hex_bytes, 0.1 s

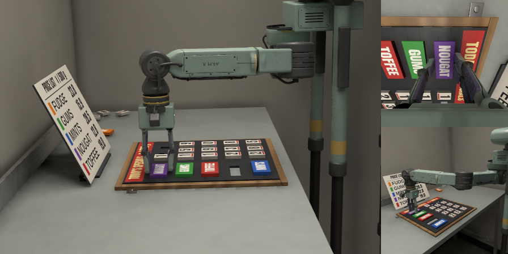R -93 447 1492, 0 100 0, -100 0 2, 41. Base. Camera 485, -1 23 97, 100 4 0

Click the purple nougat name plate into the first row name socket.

7FA7F57F1800800800890800800800
